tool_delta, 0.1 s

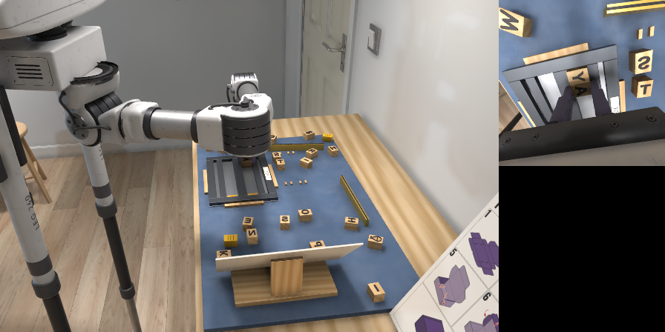R -25 637 1136, 0 100 0, 99 0 12, 29. Base. Camera 677, -1 50 86, 100 3 0

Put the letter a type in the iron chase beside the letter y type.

R500500501500500500515 B500500500
